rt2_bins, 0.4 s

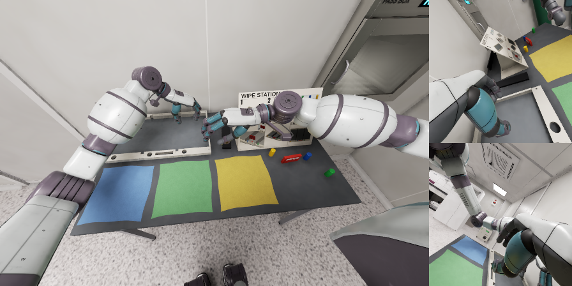R 504 -104 254, 10 63 -77, 12 76 64, 44, tips 21 26 153, 33 91 155, 9 90 155. L 743 -28 157, 4 1 -100, -12 99 0, 62, tips 21 -17 153, 30 -99 154, 6 -99 154. Base. Head -15 52. Camera 185 -19 644, 60 -16 -78, -26 -97 0

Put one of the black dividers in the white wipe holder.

0 128 128 128 128 128 128 161 128 128 128 128 128 128 128 128 128 154 60 102 130 126 94 121 128 128 128 128 128 128 128 128 128 128 128 128 128 128
